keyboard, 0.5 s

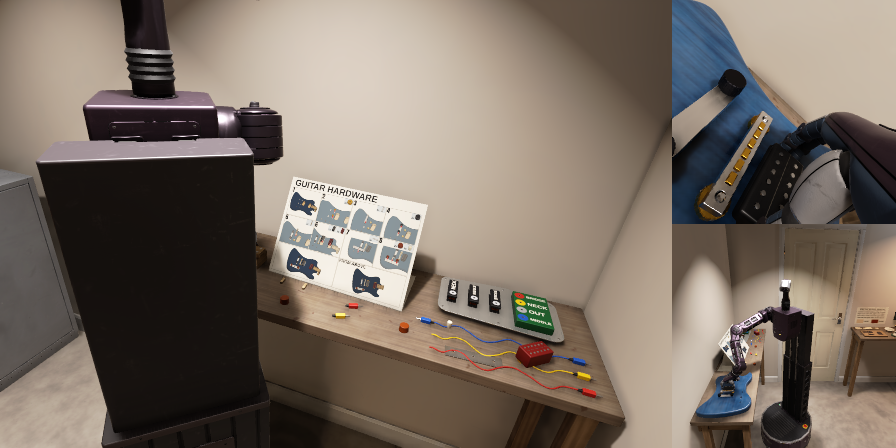R -408 595 1093, 0 100 0, 33 0 95, 66, tips 13 0 105, 20 79 106, 5 79 106, -8 36 47, -18 35 42. Base. Camera 657, 3 44 90, 100 -7 0

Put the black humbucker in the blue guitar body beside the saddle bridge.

> z8 thumb 0 -24 0 index 0 13 -1 middle 0 15 1
